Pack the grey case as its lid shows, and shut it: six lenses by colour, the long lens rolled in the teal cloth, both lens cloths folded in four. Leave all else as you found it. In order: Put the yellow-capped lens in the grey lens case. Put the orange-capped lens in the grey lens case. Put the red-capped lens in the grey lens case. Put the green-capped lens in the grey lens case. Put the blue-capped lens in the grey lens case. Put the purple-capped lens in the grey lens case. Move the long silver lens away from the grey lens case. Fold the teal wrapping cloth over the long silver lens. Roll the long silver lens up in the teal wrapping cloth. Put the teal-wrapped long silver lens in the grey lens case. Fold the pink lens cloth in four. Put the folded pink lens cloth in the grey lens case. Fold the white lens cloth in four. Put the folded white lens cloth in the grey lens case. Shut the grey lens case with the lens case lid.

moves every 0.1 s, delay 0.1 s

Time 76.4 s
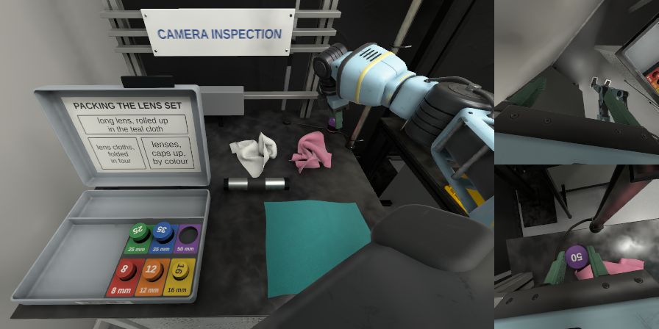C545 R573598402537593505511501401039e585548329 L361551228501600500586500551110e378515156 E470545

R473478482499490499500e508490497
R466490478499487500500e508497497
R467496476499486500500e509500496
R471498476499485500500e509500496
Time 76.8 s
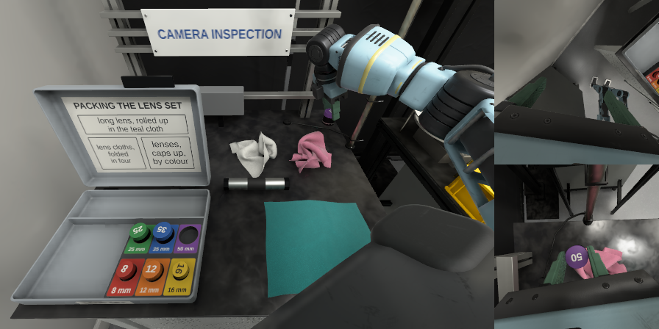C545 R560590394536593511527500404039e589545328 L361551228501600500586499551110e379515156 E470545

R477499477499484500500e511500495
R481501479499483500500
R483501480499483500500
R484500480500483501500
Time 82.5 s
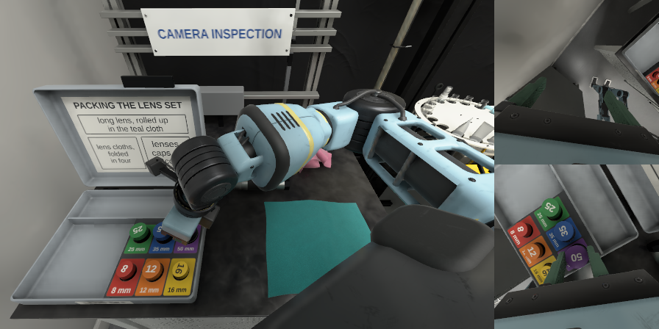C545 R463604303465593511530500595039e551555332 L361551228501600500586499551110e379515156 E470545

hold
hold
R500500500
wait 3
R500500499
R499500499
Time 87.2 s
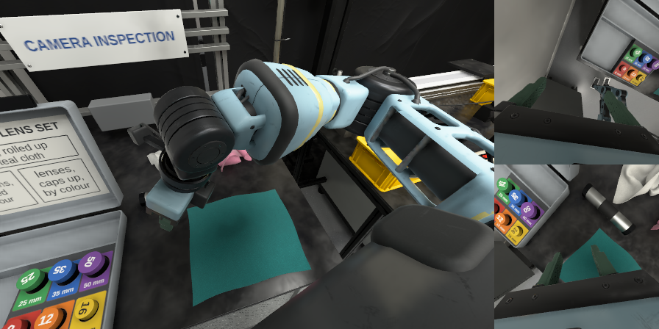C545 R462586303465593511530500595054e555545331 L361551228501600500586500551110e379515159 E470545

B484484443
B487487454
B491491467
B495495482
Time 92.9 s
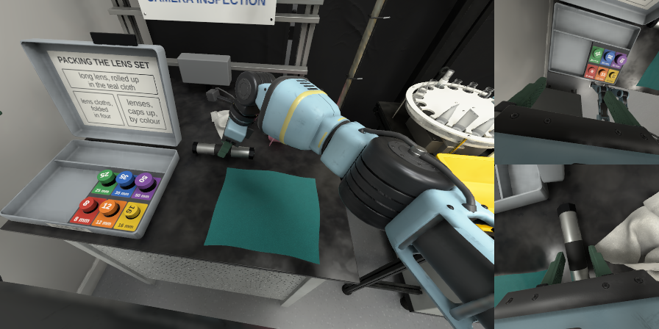C550 R478613357458591505512500599045e543558290 L388549313500600500599500488110e358513245 E508550

hold
hold
hold
R500500500500500500493
hold
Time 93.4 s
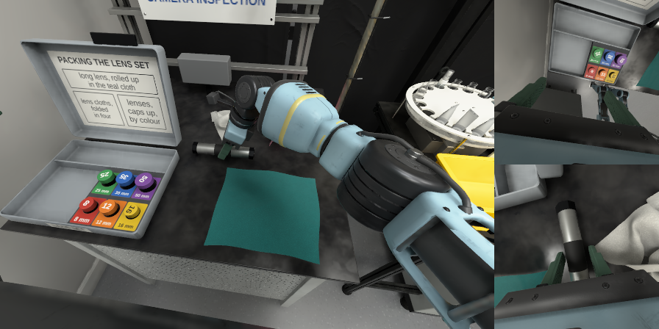C550 R478614357458591505512500599045e543558289 L388549313500600500599500488110e358513245 E508550

R500500500500500500493
hold
R500500500500500500493
hold
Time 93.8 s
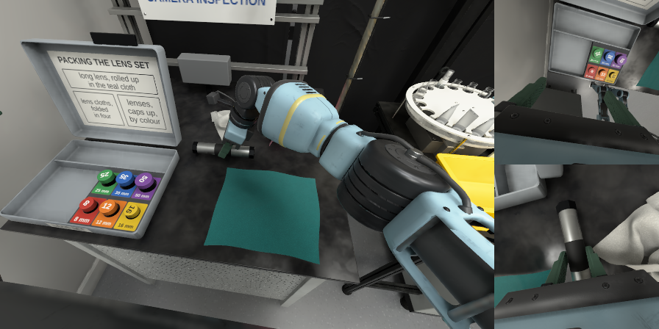C550 R478614357458591505512500599035e543558289 L388549313500600500599500488110e358513245 E508550

hold
R500500500500500500504
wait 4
R500495500
R500488499
R502478497e514488503
R505472492
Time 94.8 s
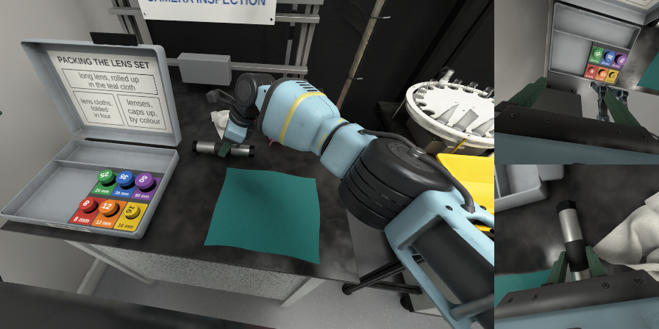C550 R478611356458591505512500599035e546556290 L388549313500600500599499488110e358513245 E508550

R511477484
R516488475
R520496470
R521500467
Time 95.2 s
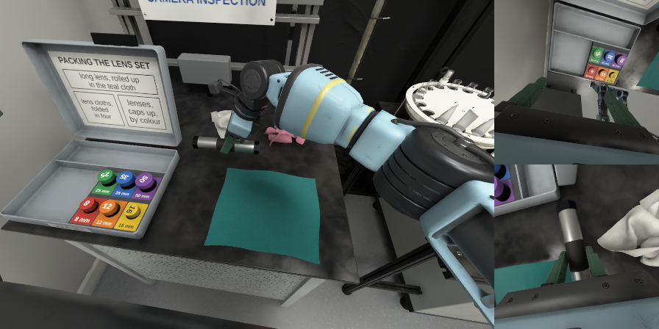C550 R483603349458591506513499599035e564556291 L388549313501600500599499488110e358513245 E508550

R520501466499501500500e543504493
R520501467e538502492
R521500467e536502490
R521501467e534502489
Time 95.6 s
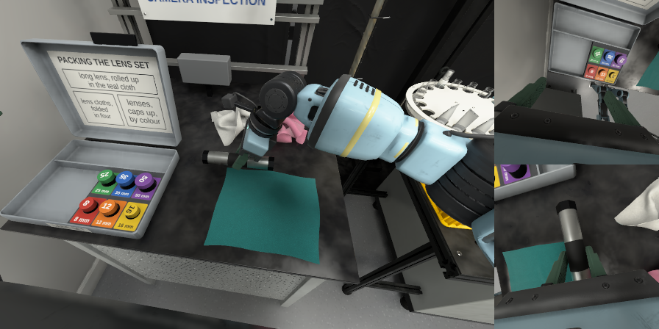C550 R492603335458591506514499599035e581557288 L388549313501600500599499488110e358513245 E508550

R521501467
R520501467
R520501468500501500500
R520504469
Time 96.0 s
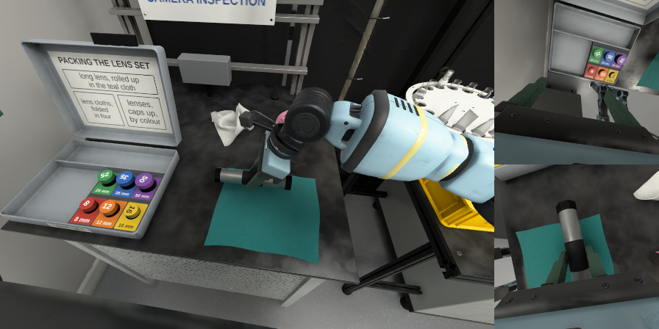C550 R501604321458591506514500599035e595559282 L388549313501600500599499488110e358513245 E508550

R515511476
R509518485
R504517493
R502513498
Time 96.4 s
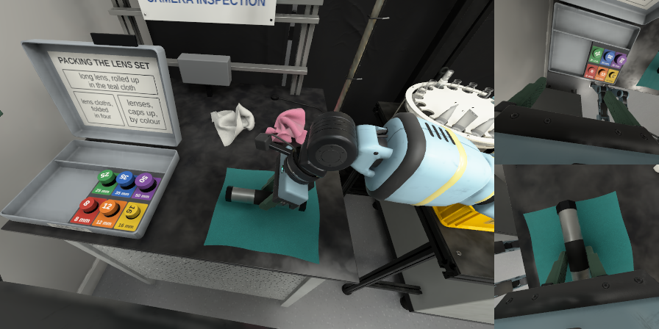C550 R507609312458591507515500599035e601562278 L388549313501600500599499488110e358513245 E508550

R500506500
hold
hold
hold
R500500500
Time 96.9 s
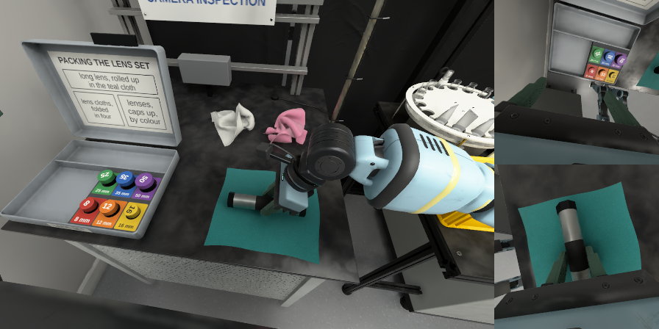C550 R507612312458591507515500599035e601563277 L388549313500600500599500488110e358513245 E508550

R500501500
R500502500
R500503500
R500504500
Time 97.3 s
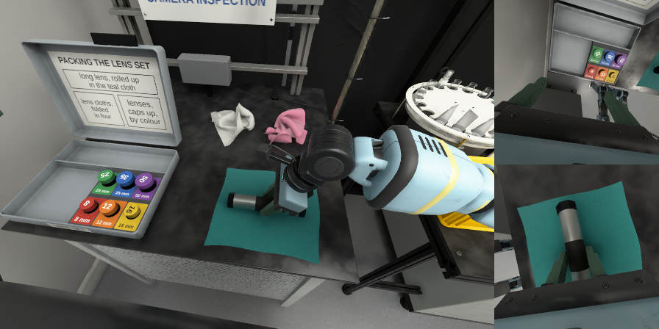C550 R507613312458591507515500599035e601564277 L388549313500600500599500488110e358513245 E508550

R500504500
R500499500500500500500
hold
hold
hold
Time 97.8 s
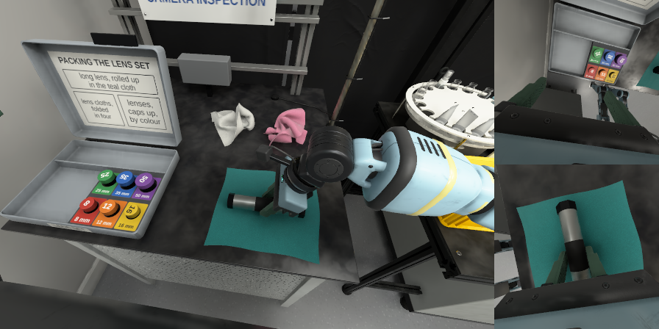C550 R507613312458590507515500599035e601564277 L388549313500600500599500488110e358513245 E508550

hold
hold
R500499500500500500515
R500500500
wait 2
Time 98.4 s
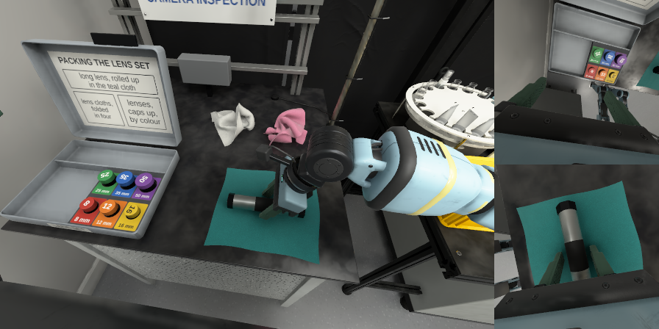C550 R507613312458590507515500599050e601564277 L388549313500600500599500488110e358513245 E508550

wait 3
L499501500
L498502499
L496504498500500499500
L495506498500499498500e496507495
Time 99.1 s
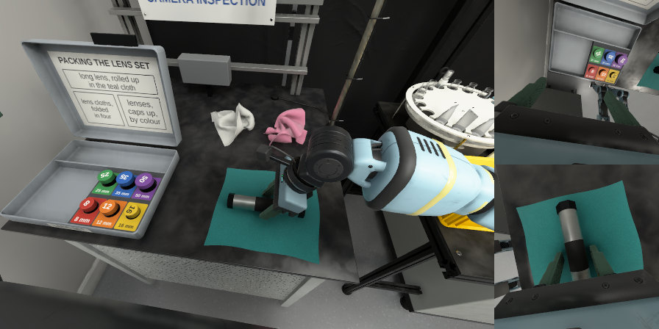C550 R507613312458590507515500599050e601564277 L387550313501600500599499488110e357515245 E508550

L493508497500499497500e495509494
L493510497500499496500e494513494
L493514497500500496500e494515494
L493517497500500496500e494517494
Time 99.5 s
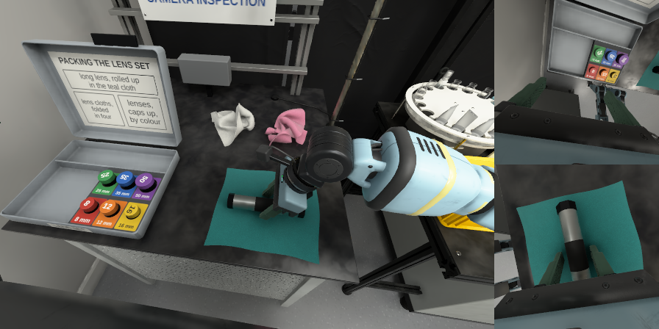C550 R507614312458590507515500599050e601564277 L385555311507600500599494489110e355520242 E508550

L495518497500501495500e493523495
L498520497499502494500e494524498
L501523499499502493500e495526499
L505525501500503493500e496529501
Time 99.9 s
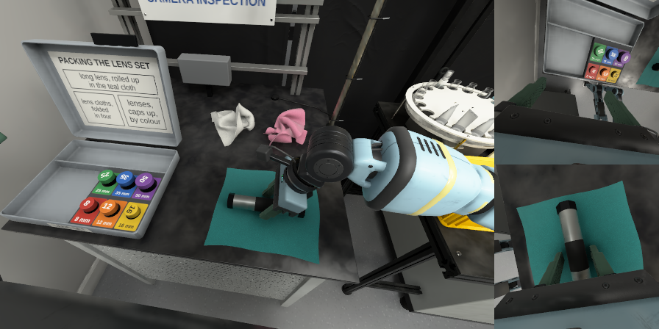C550 R507613312458590507515500599050e601564277 L384564310515599499598485487110e352531241 E508550

L510526502500505493500e497530503
L515526504500507493500e500531507
L520525506500508493500e501530512
L526525507500510493500e504529515
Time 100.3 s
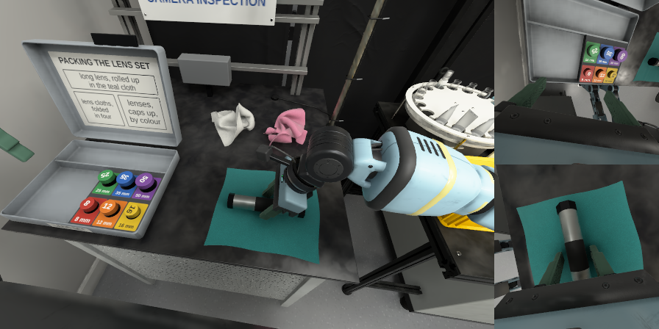C550 R507613312458590507515500599050e601564277 L390575312526597497594474477110e352544244 E508550

L532522509501512494500e507529520
L537520510501513494500e510527524
L541516511502514495500e512523526
L544513511503515496500e515519529
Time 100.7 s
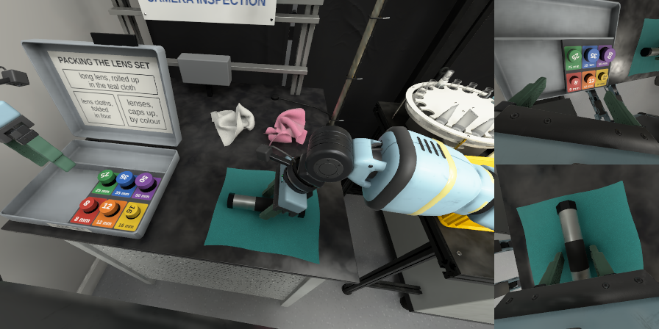C550 R507613312458590507515499599050e601564277 L406583317533594493585467459110e356555254 E508550

L547510510503516497500e517516531
L548506509504517498500e519510533
L548503508504518500500e520505533
L547500506505518501500e522501533
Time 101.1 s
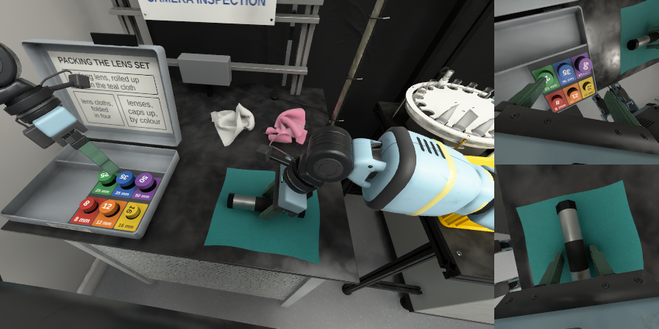C550 R507613312458591507515500599050e601564277 L426586321533594489571468437110e364560268 E508550

L546498504506517502500e523497532
L543497503506517503500e523494530
L540496501506517504500e524490529
L536495500506516505500e523487526
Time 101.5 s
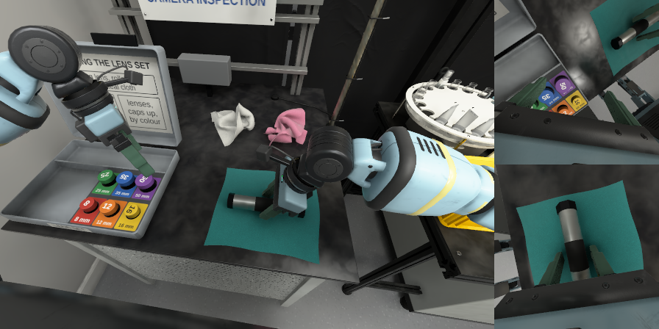C550 R507613312458590507515500599050e601564277 L445585322526596490553477418110e374558282 E508550

L532495499506514505500e520485522
L528495499506513505500e520484520
L524495499506512506500e518483517
L520495499505511506500e518484515
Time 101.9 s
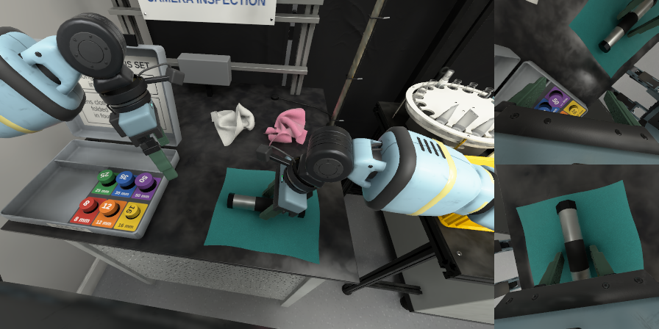C550 R507613312458590507515500599050e601564277 L458583322515599494537489408110e383551291 E508550

L517496499505510505500e516486512
L514497499504508505500e512487509
L511497499504506504500e510488507
L508498499503505503500e508491505
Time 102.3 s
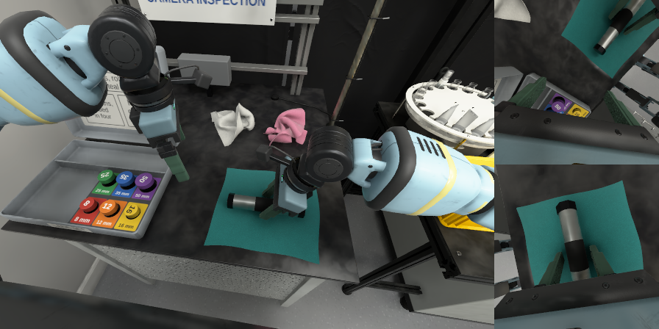C550 R507613312458590507515500599050e601564277 L464582321507600499525497403110e389545296 E508550

L505498499502504502500e505493503
R500500501 L503499499501502501500
L501500500
R500500500
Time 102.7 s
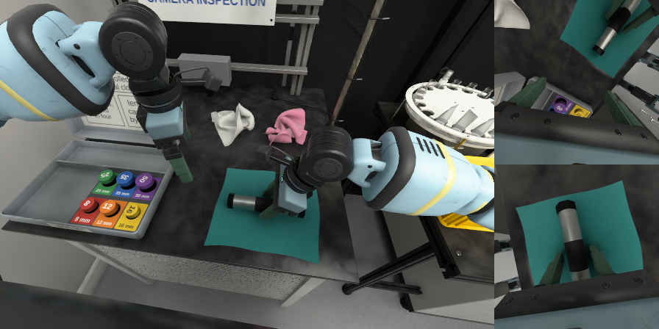C550 R507614312458590507515500599050e601564277 L465581321505600501522500402110e391543297 E508550

hold
hold
R500495500 L503502501500501500493
R500489500 L506505503500503500474
R500481500 L511509505500506501500
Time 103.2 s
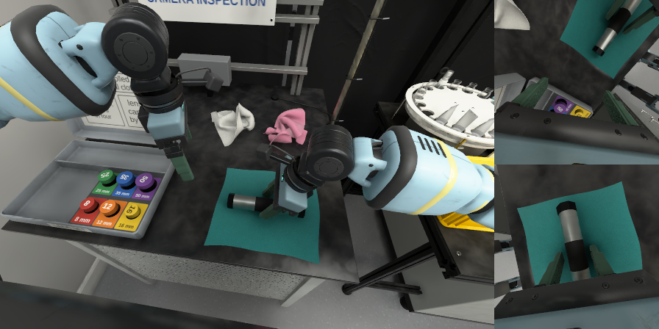C550 R507611312458590507515499599050e601563278 L467582322505600501520500402089e392544297 E508550

R501475501 L516512508500508500477
R507475504499500498500 L521516511500509500500
R514478509499500495497 L522518512500510500486
R521486514499500492500 L522519513501510499500
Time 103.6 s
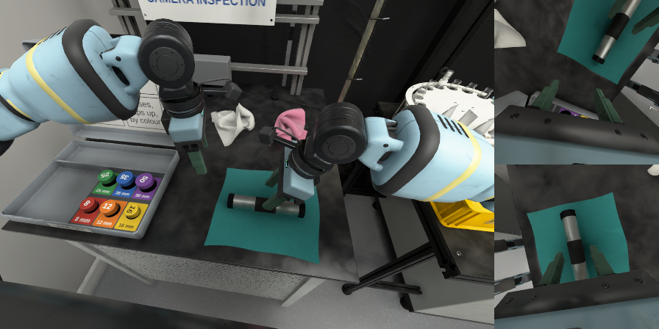C550 R510601314461592506515500599047e601558279 L475589326505600500506499400056e400547301 E508550

R526493517498500490500 L522519514501509499490
R528498518497500488500 L522520514500509499500
R528502520498500488496 L521520514500509499497
R524507521498500489500e494490505 L520521514500507499500
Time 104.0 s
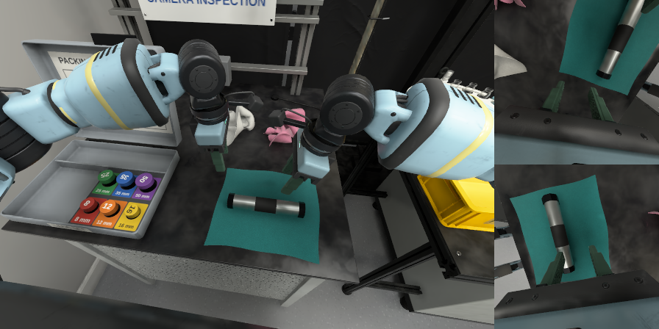C550 R521600322476597503515500599043e600552280 L484597332506600499492499400043e409551304 E508550

R521512522499500490500 L519521513501505499500
R516515520499500490500 L516519511501503500500
R511515517499500492497 L512516508500502500497
R507511512499500494500 L509511506500502500500
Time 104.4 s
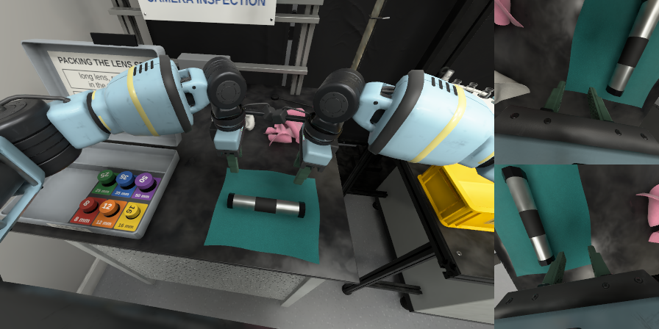C550 R528605330490599501514501599040e595551283 L491606337507600499487500401040e417555306 E508550

R504507507 L505507503
R502504504 L502503501
hold
R500500500
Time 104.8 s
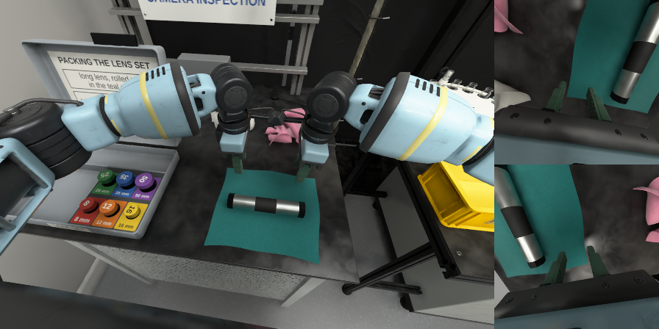C550 R530608332493600500514501599040e594551284 L492607338506600499486500401040e419556306 E508550

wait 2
R500502499500500499500 L500502500
R499505499500500498500 L500505499e499498500
R499509498500500498500 L500510497501501502500
R499512497500501498500 L500513495
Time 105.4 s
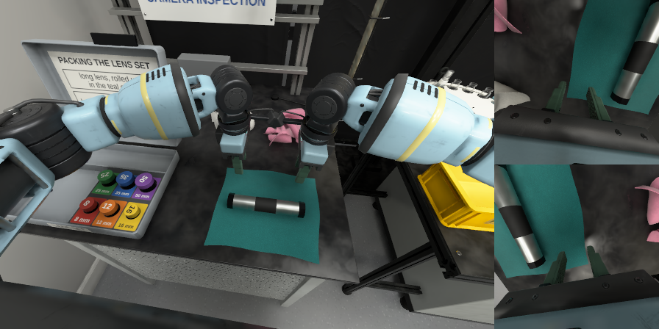C550 R529609332494600501514500599040e593552284 L492609338506600499486500401040e419556306 E508550

R500514496500501497500 L500514494500500502500
R499512497500500497500 L499512496500500502500
R499508498 L499508497500500502500
R500505499500500499500 L500505498
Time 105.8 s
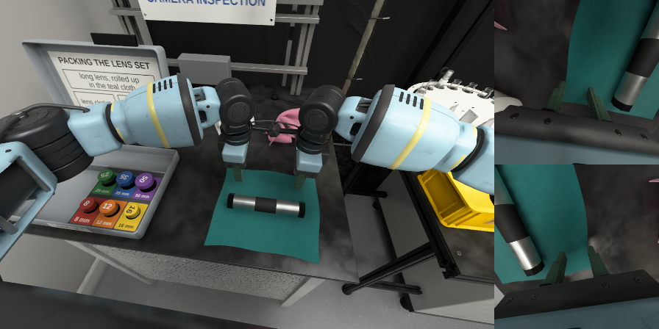C550 R529614331498600501515500599040e592554284 L492614336503600500485500401040e419558306 E508550

hold
hold
hold
R500501500 L500501500
R500502500 L500502500
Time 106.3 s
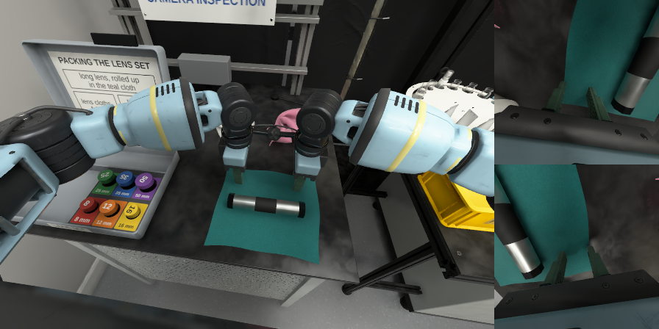C550 R529615331499600500515500599040e592554284 L492615335502600500485500401040e419558306 E508550

R500503500 L500503500
R500504500 L500504500
R500504500 L500504500
R500503500 L500503500
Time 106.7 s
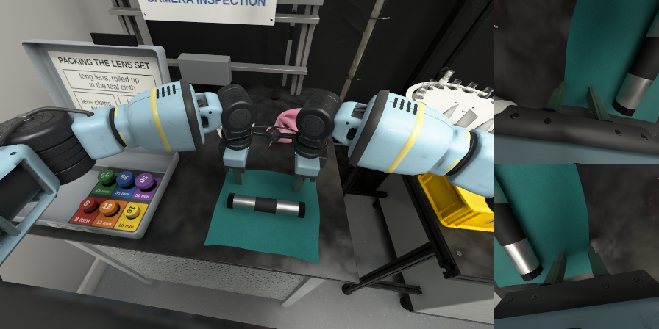C550 R529617331499600500515500599040e592555284 L492617335502600500485500401040e419559306 E508550

R500503500 L500504500
R500504500
hold
hold
R500504500500500500495 L500503499500500500495
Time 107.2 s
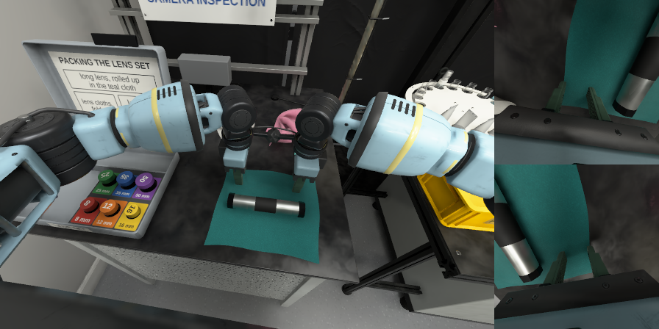C550 R529617331499600501515499599040e592555284 L492617336502600500485500401040e420559306 E508550

R500504498 L500503498
R500504497500500500492 L500504498500500500490
R500503497 L500504497
R500503497500500500495 L499503497500500500495
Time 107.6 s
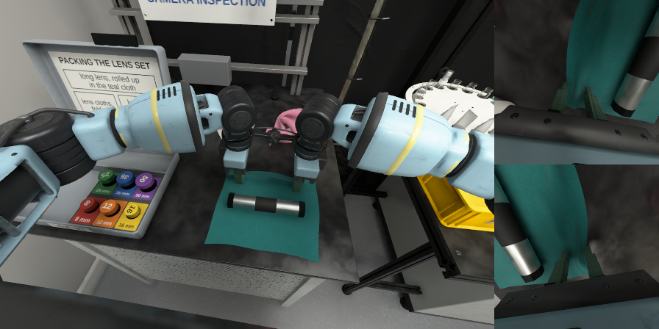C550 R529617330499600501515499599030e592555284 L492617335502600500485500401030e419559306 E508550

R500504497 L499504497
R500504497499500500495 L499504497500500500495
R500504497 L499504497
R500503497500500500495 L499503497500500500495
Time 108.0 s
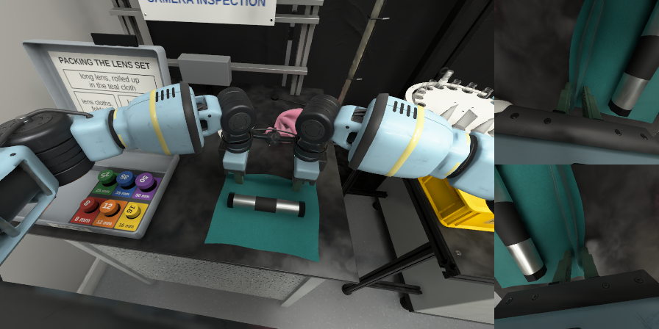C550 R529617329499600501515500599020e592556284 L492617334502600500485501401020e419559306 E508550

R500504497 L499504497
R501504497500500500495 L499504497500500500495
R501504497 L499504497
R501504497499500500497 L499504497499500500497
